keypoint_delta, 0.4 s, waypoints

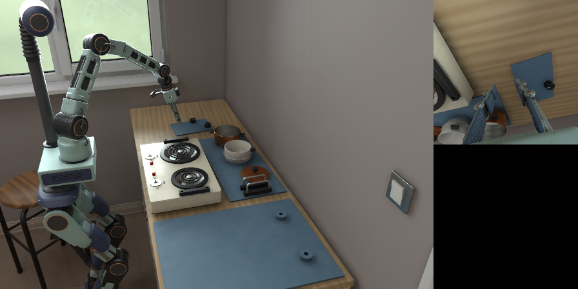R -208 890 1858, 24 97 6, -27 1 96, 48. Base. Camera 1009, 0 49 87, 100 0 0

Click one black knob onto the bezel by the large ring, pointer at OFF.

R540517651527491510524490509 B500500500
